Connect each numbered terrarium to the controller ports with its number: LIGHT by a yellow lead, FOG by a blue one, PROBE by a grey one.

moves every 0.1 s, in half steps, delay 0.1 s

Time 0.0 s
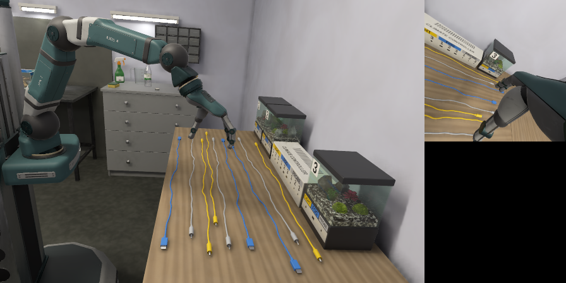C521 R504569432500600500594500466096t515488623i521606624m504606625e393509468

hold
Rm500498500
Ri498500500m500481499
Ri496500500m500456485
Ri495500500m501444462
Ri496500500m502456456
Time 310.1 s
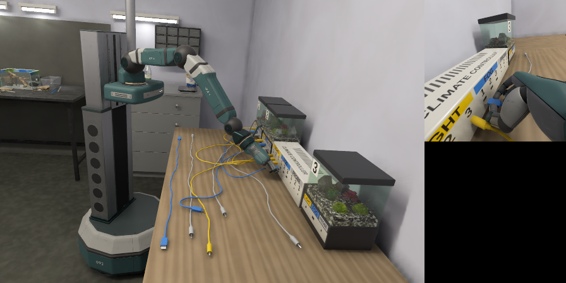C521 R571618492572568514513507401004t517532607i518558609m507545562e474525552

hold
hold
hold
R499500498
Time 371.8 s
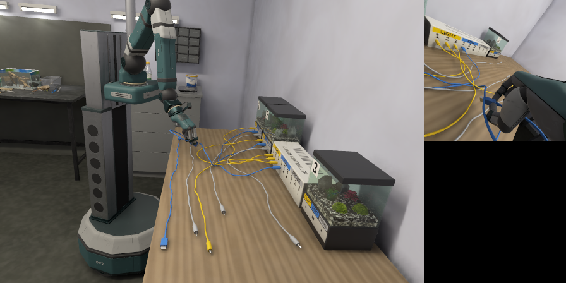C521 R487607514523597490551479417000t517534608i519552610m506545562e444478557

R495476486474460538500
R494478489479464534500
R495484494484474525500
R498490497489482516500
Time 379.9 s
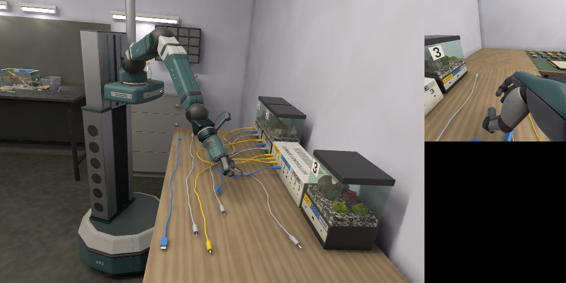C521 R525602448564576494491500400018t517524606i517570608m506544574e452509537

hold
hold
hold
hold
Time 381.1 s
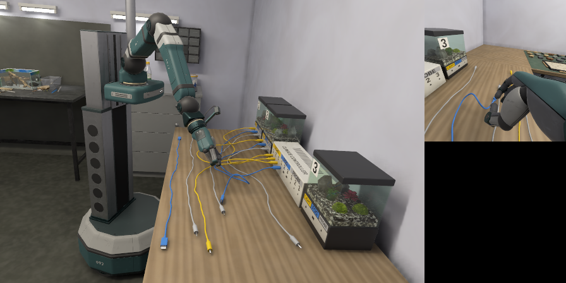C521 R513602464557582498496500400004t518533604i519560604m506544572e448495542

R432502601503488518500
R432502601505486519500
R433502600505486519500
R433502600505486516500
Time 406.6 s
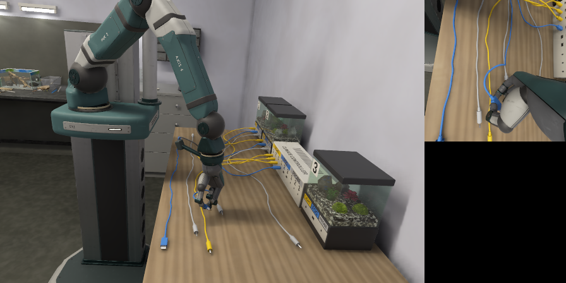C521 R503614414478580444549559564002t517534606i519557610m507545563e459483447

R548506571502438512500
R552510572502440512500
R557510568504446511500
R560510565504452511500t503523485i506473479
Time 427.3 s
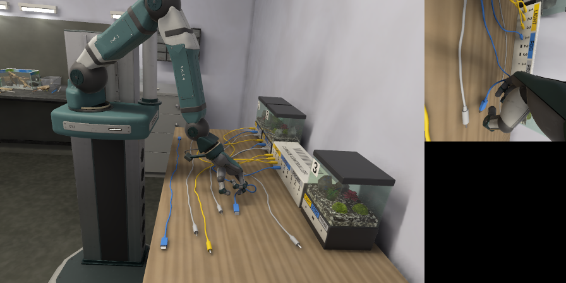C521 R526615433521575437587516547015t517526606i517568607m506543574e465484459

R495508497514522472500
R497504499509512482500
R497500499503506491500
R497500499501502496500
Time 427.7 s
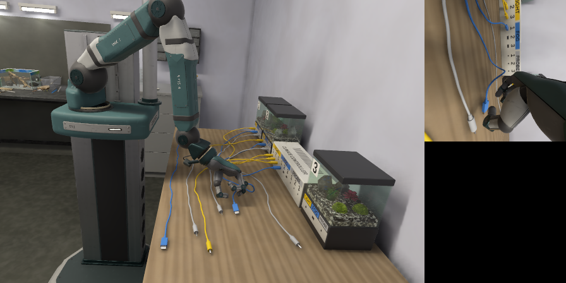C521 R525616433526576441593496536015t517526606i517568607m506543574e468488457

hold
hold
hold
R500500500
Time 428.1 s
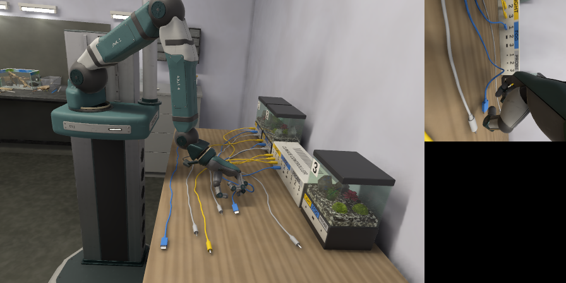C521 R525616433526576441594495535015t517526606i517568607m506543574e468489456

hold
hold
hold
hold
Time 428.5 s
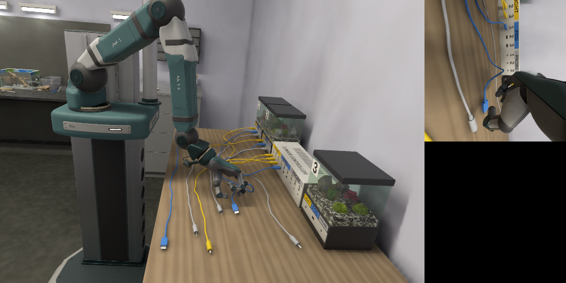C521 R525616433526576441594495535015t517526606i517568607m506543574e468489456

hold
hold
hold
hold
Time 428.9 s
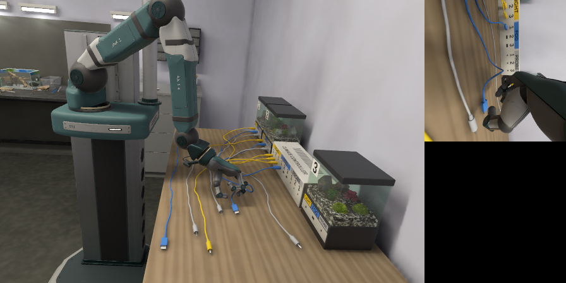C521 R525616433526576441594495535015t517526606i517568607m506543574e468489456

hold
hold
hold
hold
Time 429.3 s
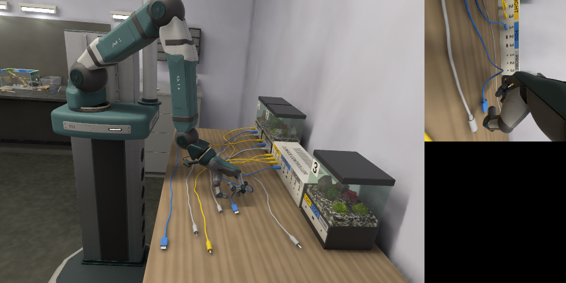C521 R525616433526576441594495535015t517526606i517568607m506543574e468489456

hold
hold
hold
hold
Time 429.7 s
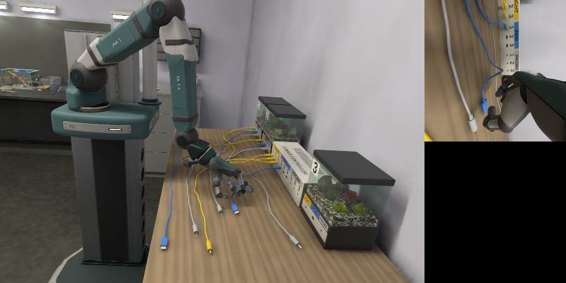C521 R525616433526576441594495535015t517526606i517568607m506543574e468489456

hold
hold
hold
hold
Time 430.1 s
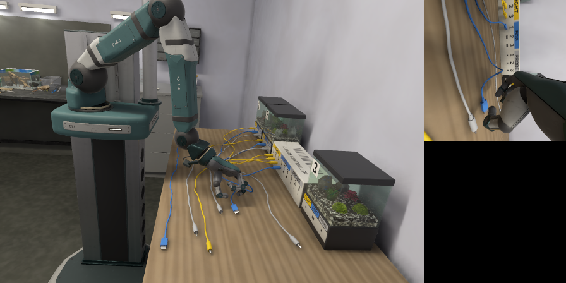C521 R525616433526576441594495535015t517526606i517568607m506543574e468489456

hold
R502500499502502499500t500501500i500499500
R506502494505506496500
R511506488508510493500
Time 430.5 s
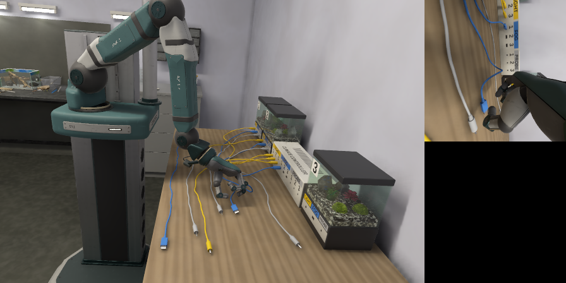C521 R526616432526577441594494534015t517526606i517568607m506543574e468489456

R514516483512514492500
R515522481514514491500
R511528488510510493500
R505528494
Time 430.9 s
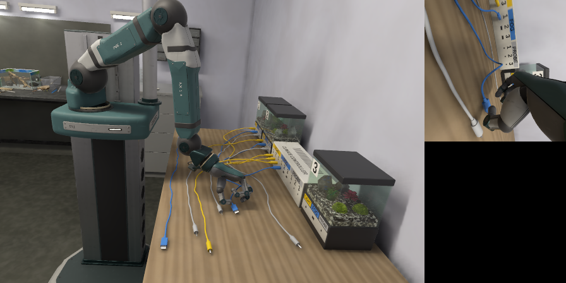C521 R528620429525580446596486524014t517527606i517568608m506543574e470493454

R500522500
R500516500500500500500
Rt502497502
Rt504496503
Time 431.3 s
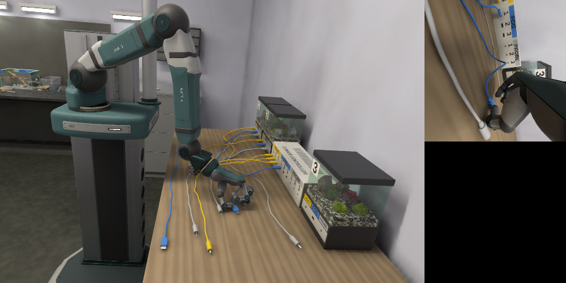C521 R529623429526580446596485523011t514529603i517568608m506543574e472496453

R500510500
Rt505495504
Rt506495505
R498500501t506494505
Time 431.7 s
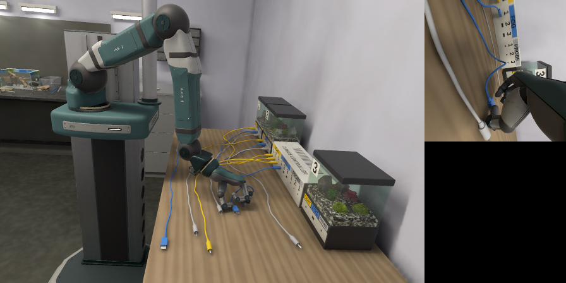C521 R529623429526580446596485523012t515529603i517568608m506543574e472496453

R498492501t506494506
R498488501t506494505
R500488500t505497504
R502490499t500500501
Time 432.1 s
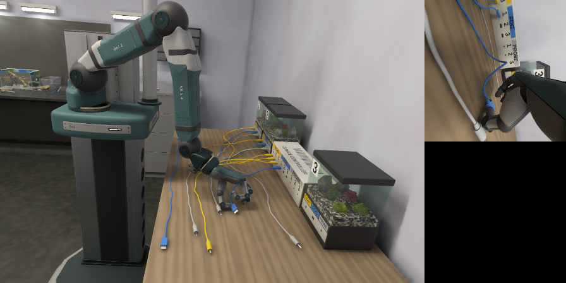C521 R529621429525581447596485523018t521522609i517568608m506543574e471495453

Rt497503498
Rt496504497
hold
R496498499501500502500
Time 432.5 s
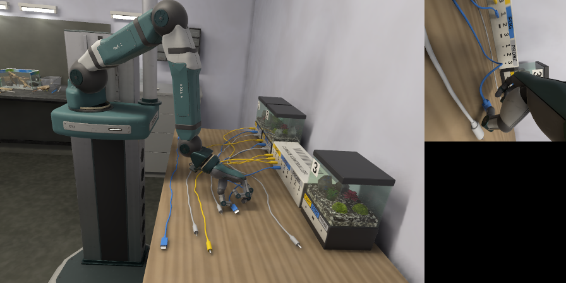C521 R529620429526580446596485523016t518525607i517568608m506543574e471494454

R487498498507504508500
R477496495512508517500
R461492489520512531500
R450490486525516540500
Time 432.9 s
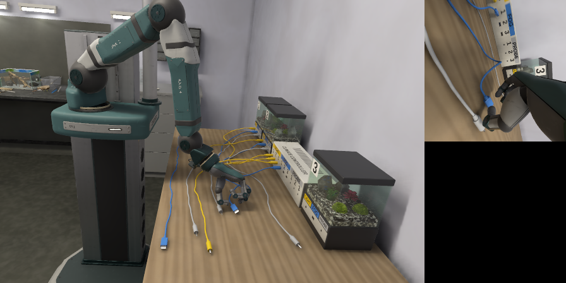C521 R525620428516586451598493519015t518526607i517567608m506543574e469491453

R448496487528518542500
R454504487524518536500
R470514491516512524500
R486520496
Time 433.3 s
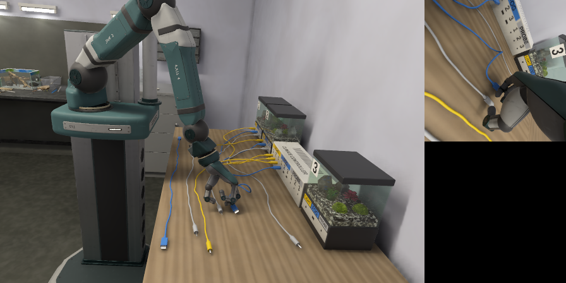C521 R515620427489593465598515509015t518526607i517567607m506543574e462484452

R496518499
R497514499501500502500
R493506498
R489502497500502500500
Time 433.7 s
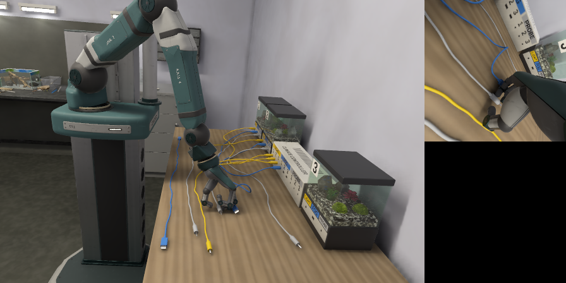C521 R513624426483593469598520507015t518526607i517567607m506543574e463486451

R480500496
R474500496500504500500
R475498495500504500500
R482500497
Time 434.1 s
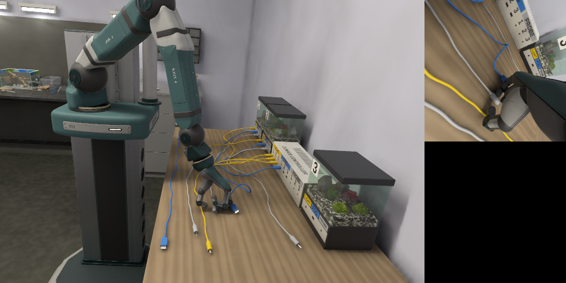C521 R509624426483593469598520506015t518526607i517567607m506543574e462485450

R491500499
hold
hold
R500492500i500501500
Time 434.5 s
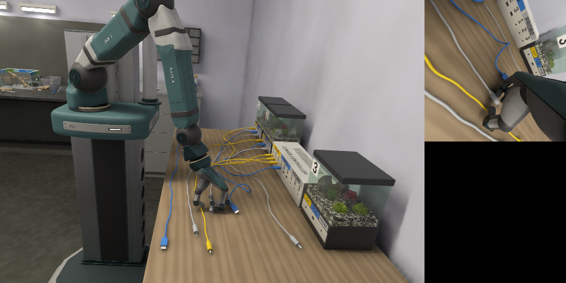C521 R507624425482593469598520505015t518526607i517567607m506543574e462485450

R503482501
R509474503496498493500
R521468506491494486500
R539474511483490474500
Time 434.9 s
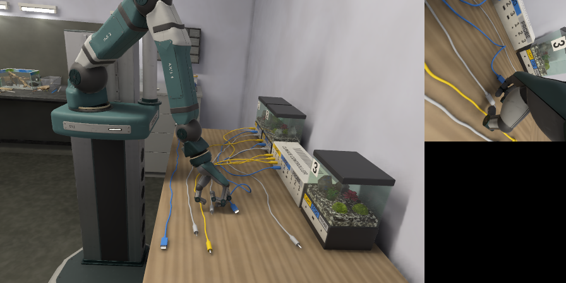C521 R508620426486593467598517505015t518526607i517568608m506543574e460482451

R555484516478486463500
R564492518474484456500
R564494518475486455500
R548498514481490466500
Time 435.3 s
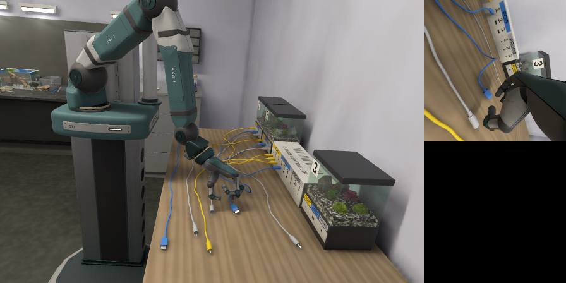C521 R519616428511588454599495514015t518526607i517568608m506543574e463484453

R530500509486492477500
R516500505494496487500
hold
R503498501499500498500
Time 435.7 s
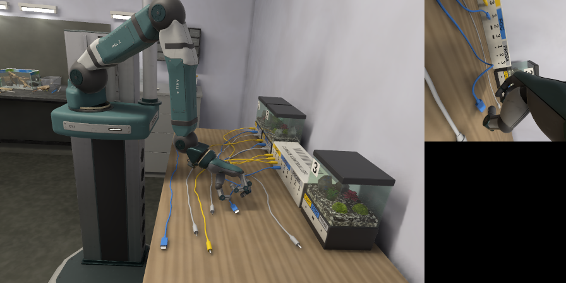C521 R528615429529580447596478520015t518526607i517568608m506543574e469491454

hold
hold
hold
R497510499
R498522494
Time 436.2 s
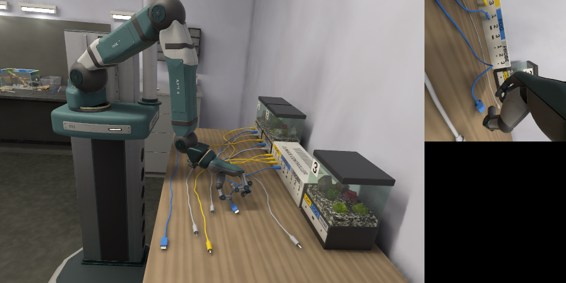C521 R528615430530579447595478521015t518526607i517568608m506543574e469491454

R498532494
R499536496
R499530498500500500500
R500520500
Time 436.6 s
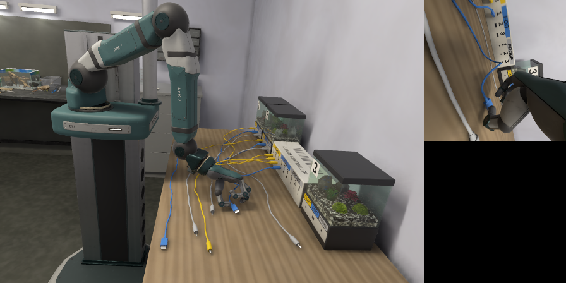C521 R527621429529579447596478520015t518526607i517568608m506543574e472496452

hold
R498504501
hold
Rt501498501
Rt501504501i500495500
hold
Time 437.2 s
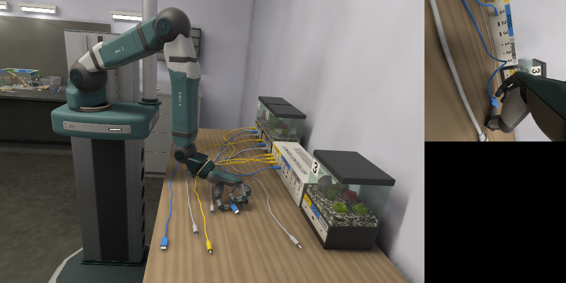C521 R527624429529579447596478520014t516527606i517568608m506543574e473498452

hold
Ri500495500
Ri500495500
Rt502501500i501495500
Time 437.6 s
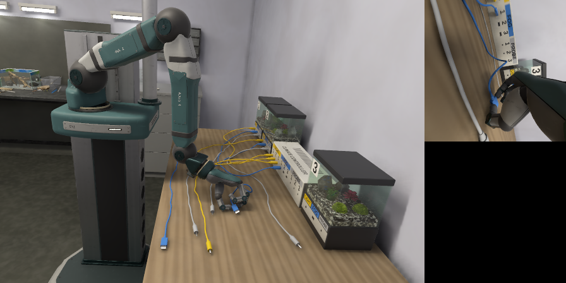C521 R527624429529579447596478520007t516531606i518563608m506543574e473499452

Rt502502500i501495500
Rt501500500i500499500
Rt502508496i502491495m500500498
R500502500t503517491i504484489m500500497
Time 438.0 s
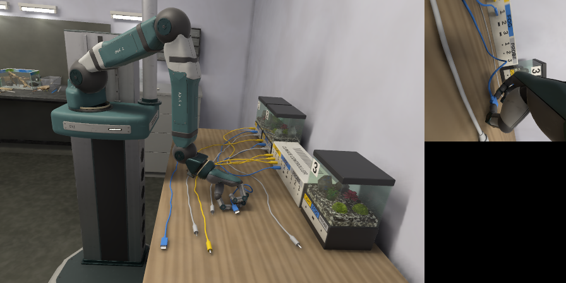C521 R527624429529579447596478520005t517531606i518560609m506543574e473499452

Rt504523487i505478484m500500497
Rm500500497
Rt504524486i506476483m500500497
Rm500500497
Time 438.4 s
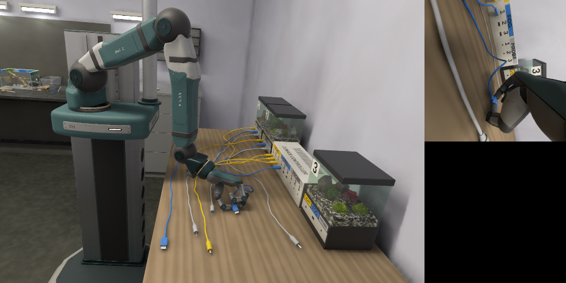C521 R527624429529579447596478520004t517533606i518560608m506544571e473499452

Rm500500497
hold
R500496500i506476482m500500497
R499488498
R503476491500502500500t503522486i506478483m500500497
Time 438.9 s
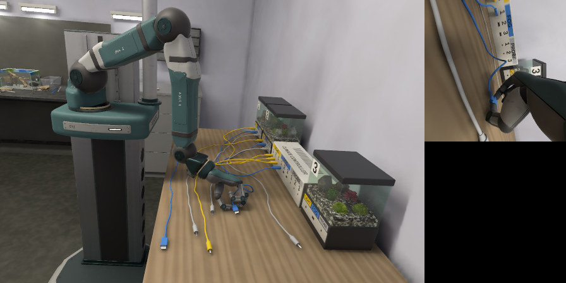C521 R527624429529579447596478520004t517533606i518559609m506544567e473498452

R508468479500504500500t502519488i505481486m500500497
R515468460500506500500t501515491i503484489
R519472448500508500500t501511494i503488492m500501498
R517478453500508500500
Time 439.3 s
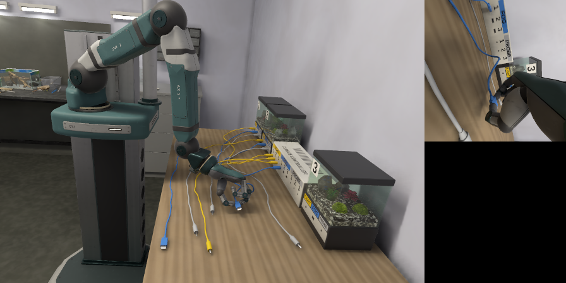C521 R529618424528579446596478518004t518533607i518559609m506544563e470494451

R510486465500506500500m500502499
R507492481
hold
hold
